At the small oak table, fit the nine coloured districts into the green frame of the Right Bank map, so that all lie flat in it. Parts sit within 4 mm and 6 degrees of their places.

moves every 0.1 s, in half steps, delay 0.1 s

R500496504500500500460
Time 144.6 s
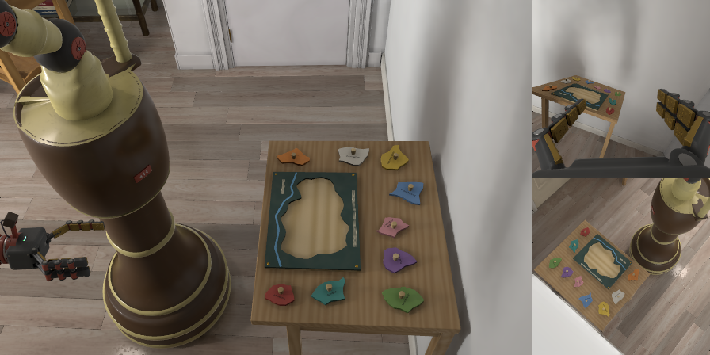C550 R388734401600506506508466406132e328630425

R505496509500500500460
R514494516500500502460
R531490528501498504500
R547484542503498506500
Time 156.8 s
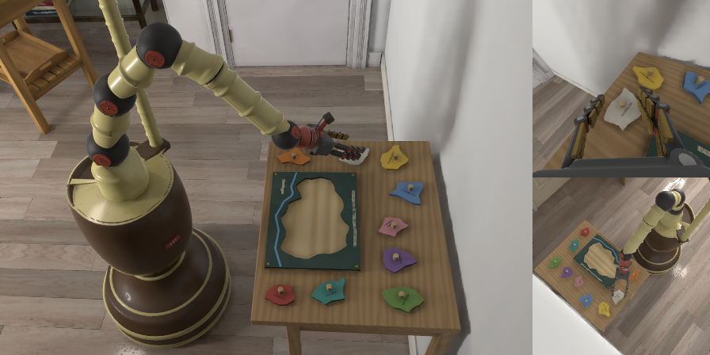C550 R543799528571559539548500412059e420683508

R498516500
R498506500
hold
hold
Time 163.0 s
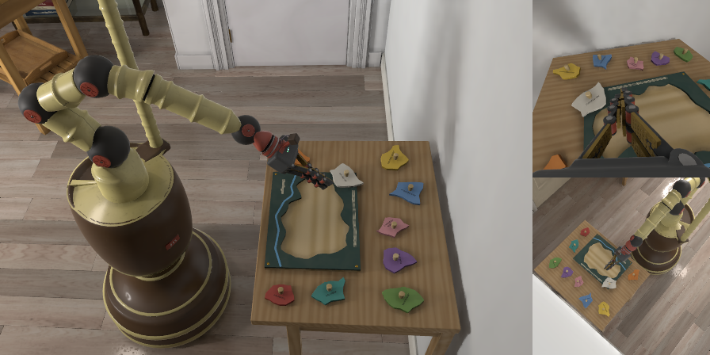C550 R517790481576559472466500406000e370707512

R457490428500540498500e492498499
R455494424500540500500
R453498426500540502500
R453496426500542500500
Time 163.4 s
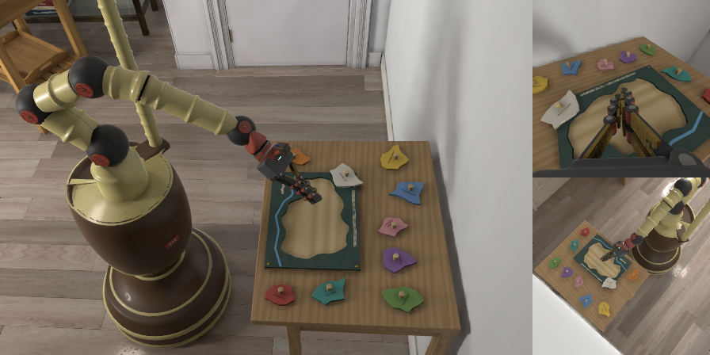C550 R508789466566559453442501419000e368707512

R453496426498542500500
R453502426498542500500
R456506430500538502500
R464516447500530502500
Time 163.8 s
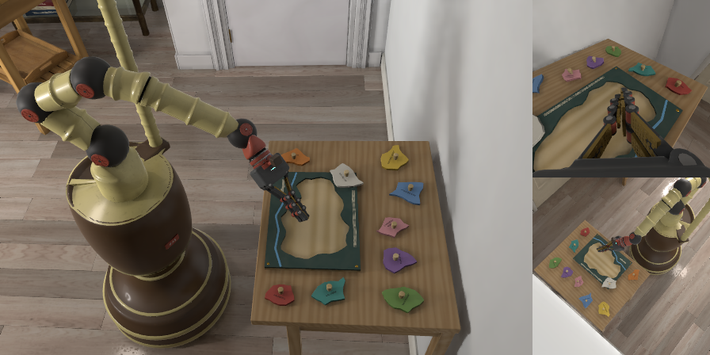C550 R500790453553558438424501435000e370707512

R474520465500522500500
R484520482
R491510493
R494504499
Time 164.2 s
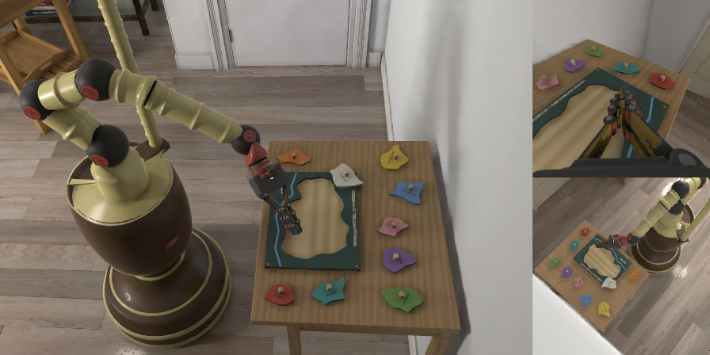C550 R497793448547559434418501443000e372708511

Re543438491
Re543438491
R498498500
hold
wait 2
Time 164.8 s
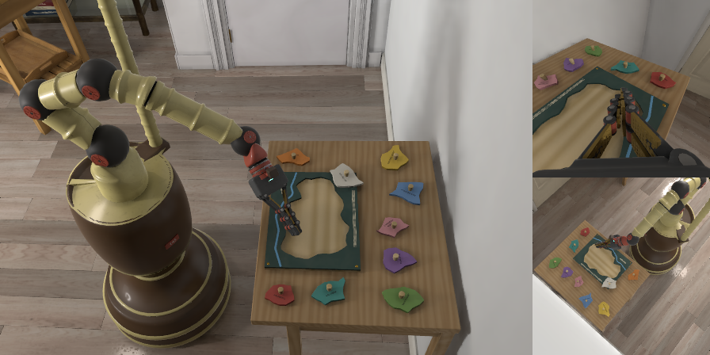C550 R497794448546559434418501443000e373708511

R498486500
R500476504
R511472522500498500500
R525476545500494500540
R544482570500490500540
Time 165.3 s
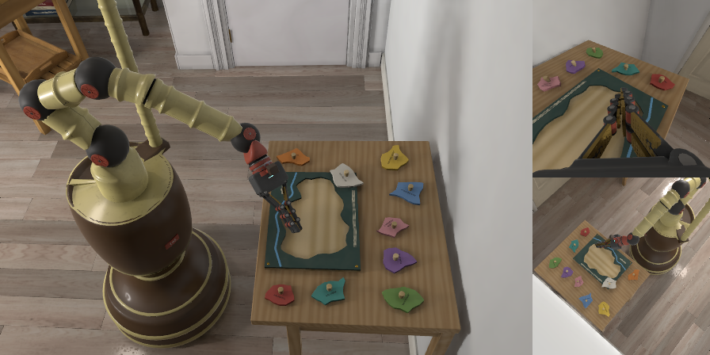C550 R500790452548559434419500442000e373706512

R552490587500488500540
R557496594500488500540
R557496596500488500540
R557496596500486500540
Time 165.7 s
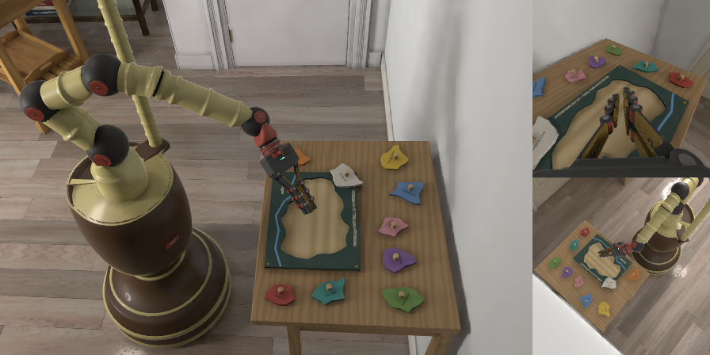C550 R510789468552559438423500436016e380706514

R557496596500486500540
R557498596500486498540
R557496596502486498540
R555496593502486500535
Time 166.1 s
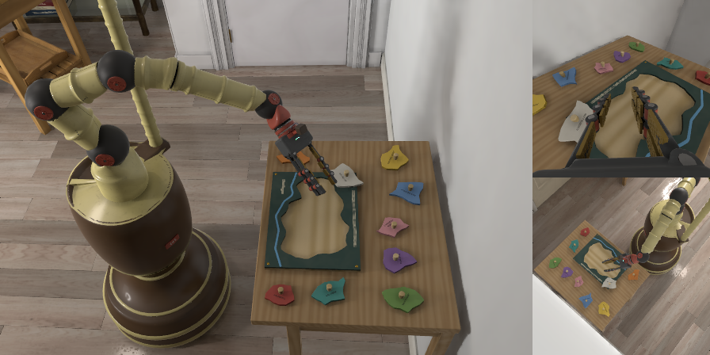C550 R524789490558559443430500429056e389707518

R552496587500486500500
R542498572500490498500
R530498550500492498500
R517496528
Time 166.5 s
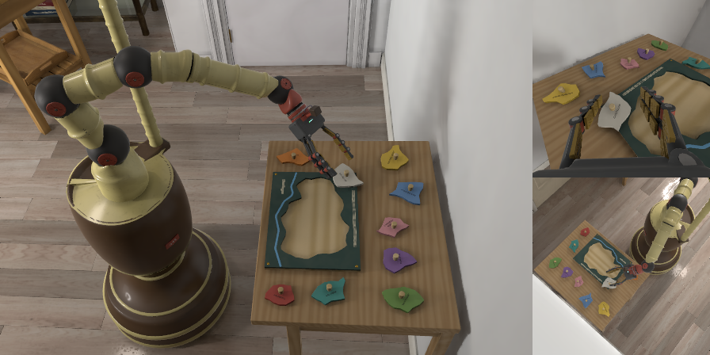C550 R533789505561559446434499425082e396708522

R506496513
Re522462505
R498496502
Re518466502
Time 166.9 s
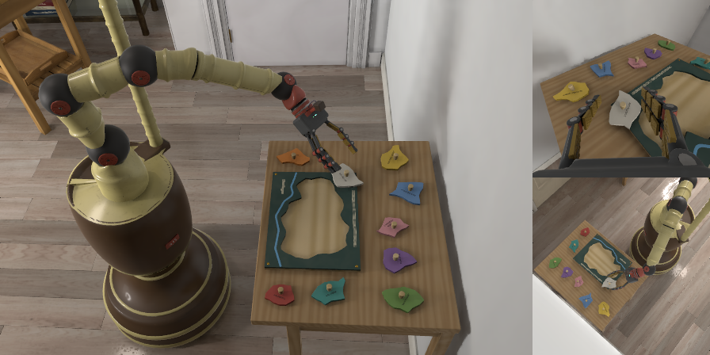C550 R535789507562559448435500424082e398707523

R496496500500498500500
hold
hold
hold
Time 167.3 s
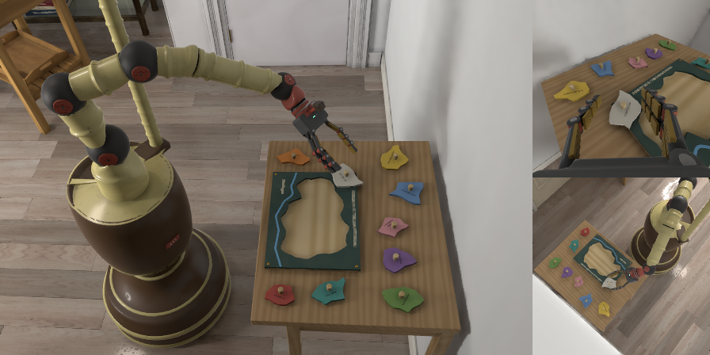C550 R534789507562559448436500423082e398705523

hold
R500504498500500500460
R501512494500500500460
R503522490500500500460
R503526488
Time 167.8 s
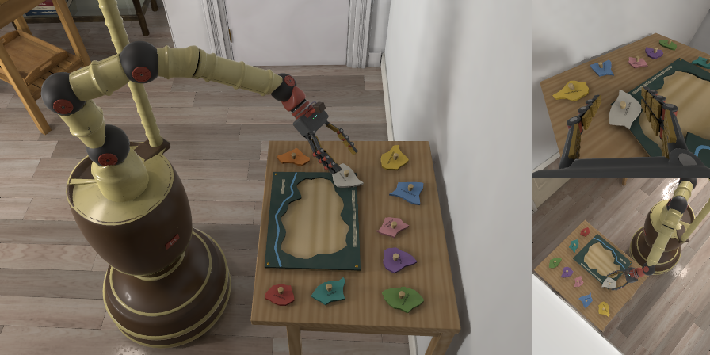C550 R535792506562559448436499423078e400706523

R501526490500500498460
R499524494500500498460
R498514498500500500466
R498506500500500500500
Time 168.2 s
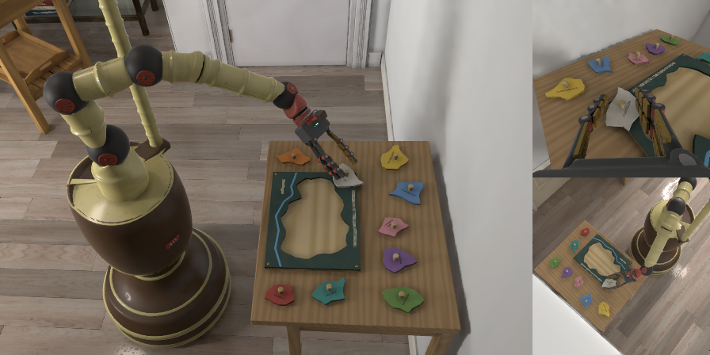C550 R536797505562559448436500423049e401709523

R498498500
R496498500
hold
R498496500500500500471
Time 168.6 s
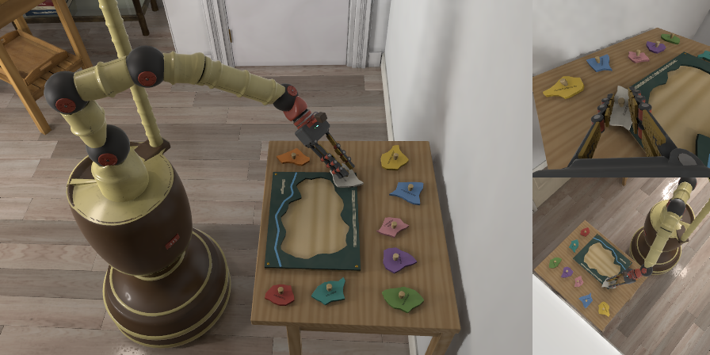C550 R536798505562559448436500423029e401709523

hold
hold
R496496500
hold
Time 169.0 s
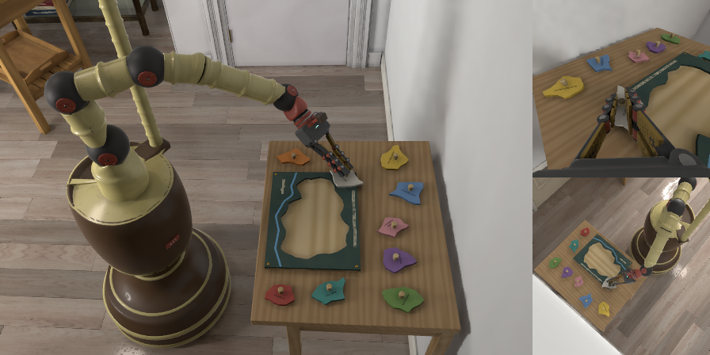C550 R536798505562559448436500423014e402709523

hold
hold
hold
hold
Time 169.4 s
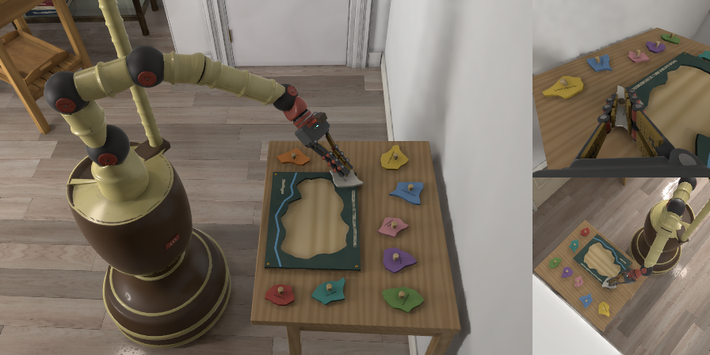C550 R536798505562559448436500423013e402709523

hold
R498490500
R498482500
R498468500
R496462500
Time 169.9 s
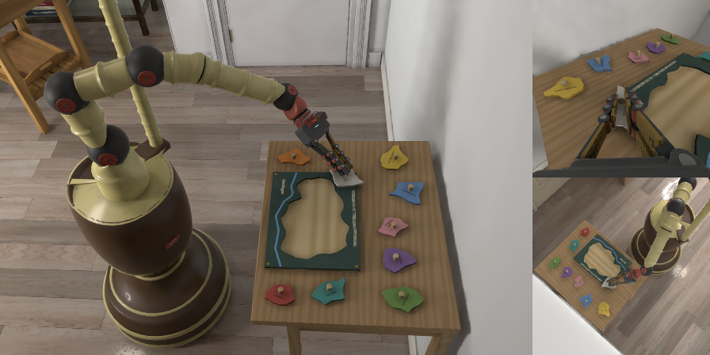C550 R536796505562559448436500423013e401708523

R496462500
R496472500
R498482500
hold
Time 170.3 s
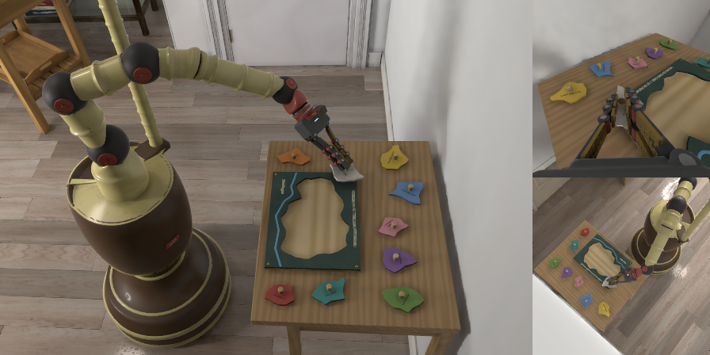C550 R536790505562559448436500423013e399705522

hold
hold
R491496491500502500500
R484496480500506500500
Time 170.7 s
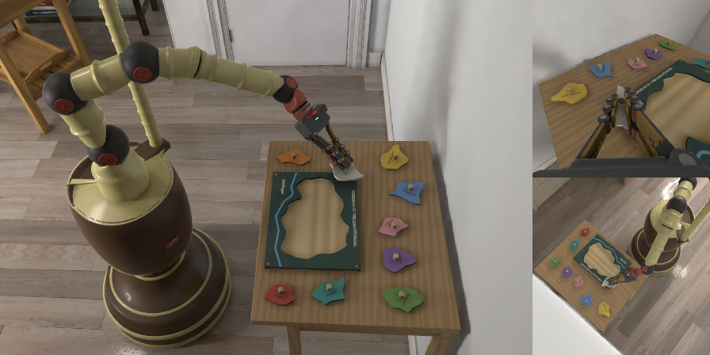C550 R535790505562559448436500423013e399705522

R474494463500510500500
R464494449500514500500
R452494432500518500500
R442494418500522500500
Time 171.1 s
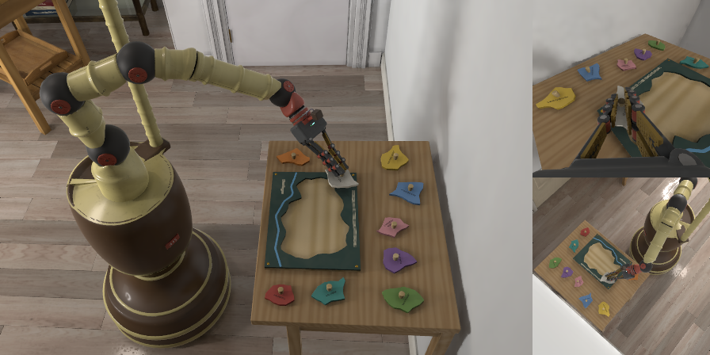C550 R528790492556559442428500431013e396703520

R439492410500524500500
R437492408498524500500
R437494408498526500500
R437494408498526500500
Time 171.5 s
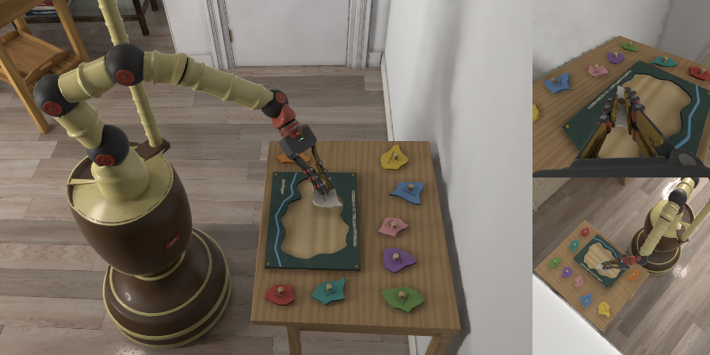C550 R517789476547559434419500442013e391701516

R437492408500526500500
R437494408500526502500
R438500412500524502500
R444506418498524500500
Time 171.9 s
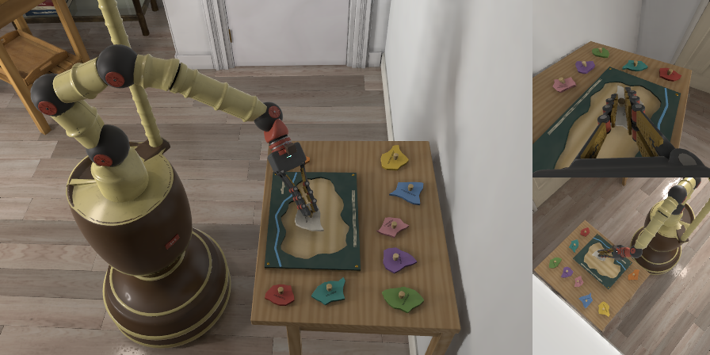C550 R505789457535559427410500456013e388700512

R455514438498518500500
R471518460498512500500
R484514482
R493508493
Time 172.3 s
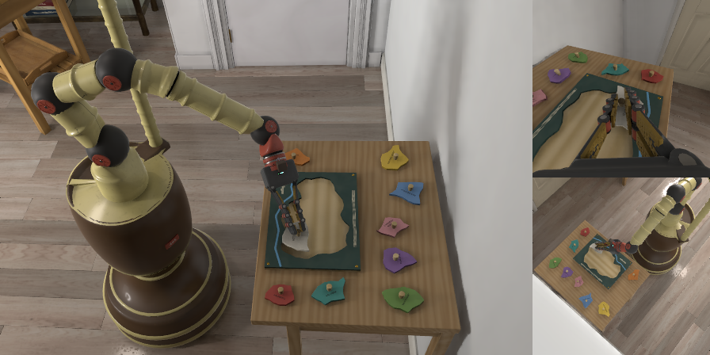C550 R498793448528558424406500465013e388701511

hold
hold
hold
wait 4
R496502500
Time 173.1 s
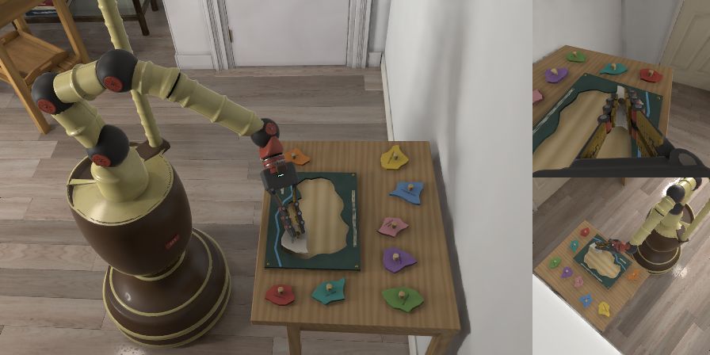C550 R498793448528558424406500465013e388701510

R496508500502500498500
R496514500
R496516500
R496514500
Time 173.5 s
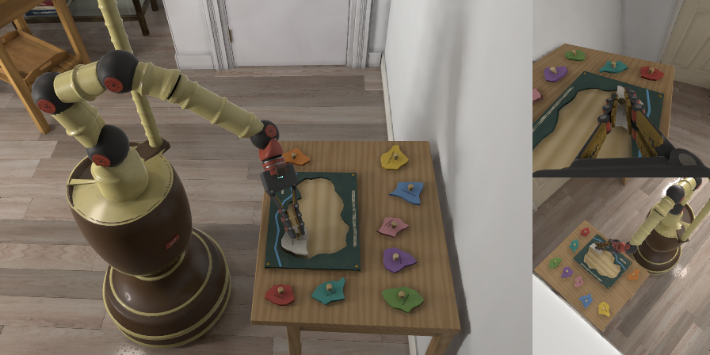C550 R498797448529559424406501465013e389702510

R498508500
R498502500
R498502500
R498502500
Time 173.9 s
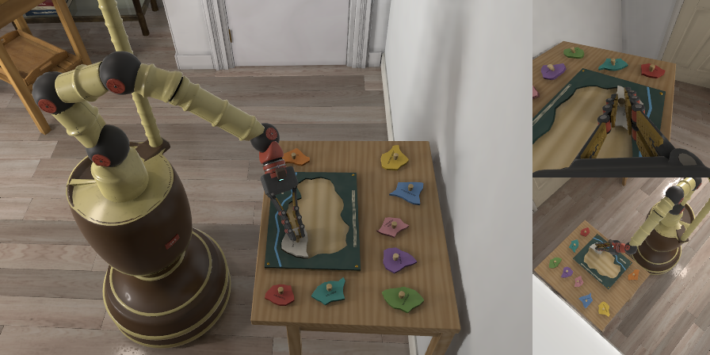C550 R498798448529559424406501465013e390703510

R496502500
R494500497
R493498495
R494500497
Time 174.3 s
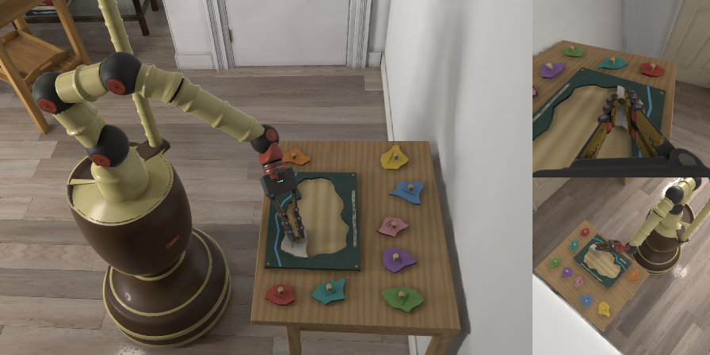C550 R497799447529559424406501465013e389703510

R496502500
hold
hold
R498498500502500498515
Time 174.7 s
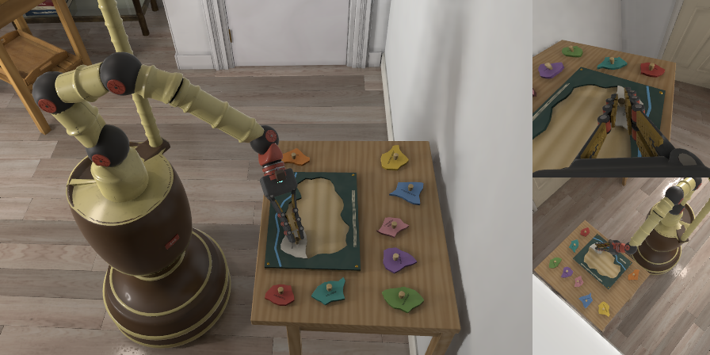C550 R497800447528559424406500465013e390703510

hold
hold
hold
hold
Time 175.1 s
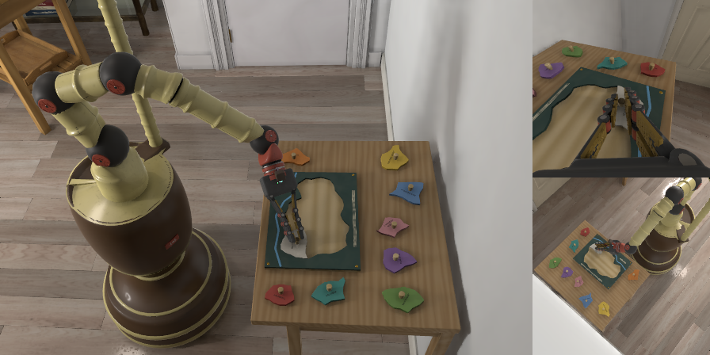C550 R497800447529559425406501465018e390703510

hold
R496496500
hold
hold
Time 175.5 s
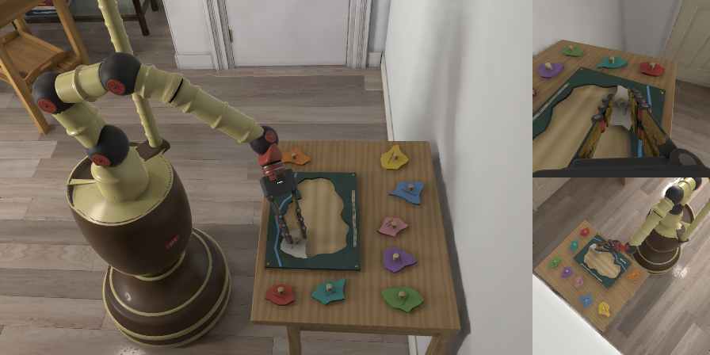C550 R497800447529559425406501465028e389703510

hold
R498486500
R500472500
R509452507500496500500
R526442515500492500540
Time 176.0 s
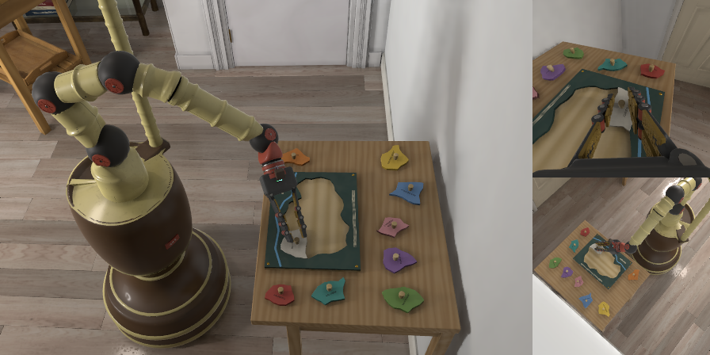C550 R498795447530559425407501464028e388701510

R557450531498486500540
R585470547498480500540
R602488557498474500540
R604494557498472498540
